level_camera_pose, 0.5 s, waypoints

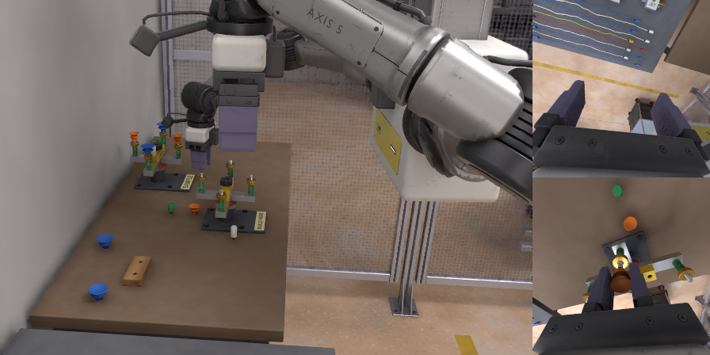R -150 571 1397, 0 100 0, 23 0 97, 25. L -24 205 618, 0 100 0, -4 0 100, 94. Base. Camera 1592, 1 40 92, 100 -4 0
R462643599500600500523500597025 L494551405500600500496500600094 B500500500

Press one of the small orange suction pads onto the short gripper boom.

R463644599500600500523500597000
